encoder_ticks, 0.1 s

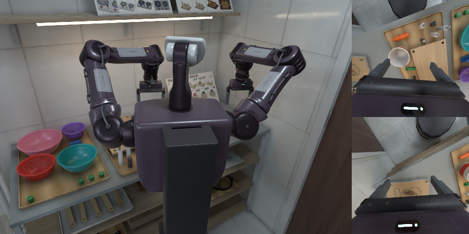R joints -25 137 24 93 -78 41 118, 479 -387 303, 0 0 -100, 0 100 0, 110. L joints 134 15 -120 88 -75 43 157, 507 75 296, 0 0 -100, 0 100 0, 110. Torso joints 725. Base. Camera -608 114 823, 87 -13 -48, -14 -99 2
1768,3602,2324,3104,1160,2512,3385,110,3571,2214,677,3047,1194,2533,3838,110,725,0,0,2048

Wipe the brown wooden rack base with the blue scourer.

1771,3600,2323,3105,1159,2512,3384,110,3572,2214,679,3050,1193,2532,3840,110,725,9,30,2005
